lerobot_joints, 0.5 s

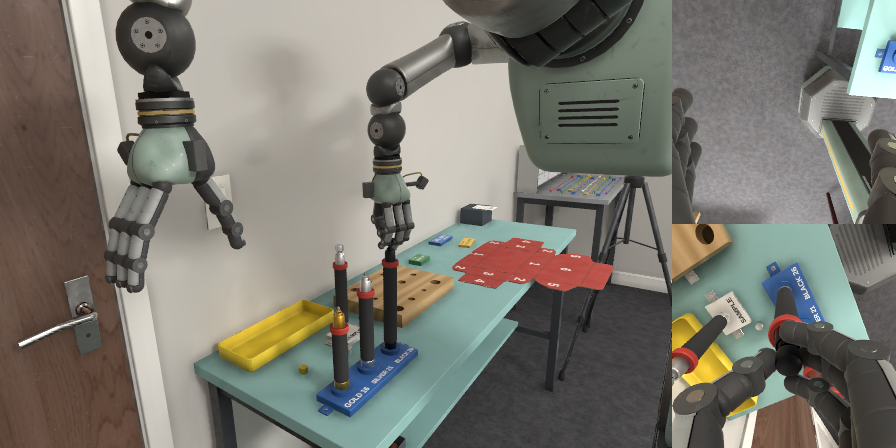R joints 97 23 -111 113 -71 -1 23, 438 -80 244, 0 -1 -100, -91 41 0, 13, tips 0 -13 144, 23 6 144, 0 18 147, -23 6 144. L joints 146 73 -145 121 -83 12 -138, 407 420 366, 0 0 -100, 0 -100 0, 126, tips 0 76 145, 23 -74 147, 0 -74 147, -23 -74 147. Torso joints 942. Base. Camera -41 688 524, 61 -75 -26, -78 -62 -4
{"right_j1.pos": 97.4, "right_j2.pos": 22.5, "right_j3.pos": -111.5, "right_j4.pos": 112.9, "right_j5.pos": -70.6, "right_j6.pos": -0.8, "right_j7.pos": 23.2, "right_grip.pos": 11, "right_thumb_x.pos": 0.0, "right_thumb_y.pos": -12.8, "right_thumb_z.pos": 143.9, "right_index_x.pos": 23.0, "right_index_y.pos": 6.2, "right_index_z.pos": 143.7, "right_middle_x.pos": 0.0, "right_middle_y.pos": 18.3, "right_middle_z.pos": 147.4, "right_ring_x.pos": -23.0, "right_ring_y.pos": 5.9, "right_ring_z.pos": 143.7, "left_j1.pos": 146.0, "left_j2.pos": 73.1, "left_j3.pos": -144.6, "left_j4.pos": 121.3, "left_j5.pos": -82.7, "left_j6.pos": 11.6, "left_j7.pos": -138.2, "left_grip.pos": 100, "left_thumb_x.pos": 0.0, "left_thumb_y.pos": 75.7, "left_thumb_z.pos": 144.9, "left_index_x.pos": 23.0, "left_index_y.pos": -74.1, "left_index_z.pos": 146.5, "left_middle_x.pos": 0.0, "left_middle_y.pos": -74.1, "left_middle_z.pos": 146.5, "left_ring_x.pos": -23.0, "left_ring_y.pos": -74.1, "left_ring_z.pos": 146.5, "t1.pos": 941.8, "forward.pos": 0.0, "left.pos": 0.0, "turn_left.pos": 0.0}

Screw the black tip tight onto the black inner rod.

{"right_j1.pos": 97.0, "right_j2.pos": 23.0, "right_j3.pos": -110.5, "right_j4.pos": 113.4, "right_j5.pos": -71.6, "right_j6.pos": -1.1, "right_j7.pos": 89.7, "right_grip.pos": 0, "right_thumb_x.pos": 0.0, "right_thumb_y.pos": -1.6, "right_thumb_z.pos": 138.7, "right_index_x.pos": 23.0, "right_index_y.pos": 5.2, "right_index_z.pos": 143.7, "right_middle_x.pos": 0.0, "right_middle_y.pos": 0.8, "right_middle_z.pos": 141.4, "right_ring_x.pos": -23.0, "right_ring_y.pos": 4.9, "right_ring_z.pos": 143.7, "left_j1.pos": 146.4, "left_j2.pos": 73.0, "left_j3.pos": -144.4, "left_j4.pos": 121.3, "left_j5.pos": -83.1, "left_j6.pos": 12.0, "left_j7.pos": -138.2, "left_grip.pos": 100, "left_thumb_x.pos": 0.0, "left_thumb_y.pos": 75.8, "left_thumb_z.pos": 144.9, "left_index_x.pos": 23.0, "left_index_y.pos": -74.1, "left_index_z.pos": 146.5, "left_middle_x.pos": 0.0, "left_middle_y.pos": -74.1, "left_middle_z.pos": 146.5, "left_ring_x.pos": -23.0, "left_ring_y.pos": -74.1, "left_ring_z.pos": 146.5, "t1.pos": 939.5, "forward.pos": 0.0, "left.pos": -0.1, "turn_left.pos": 0.0}
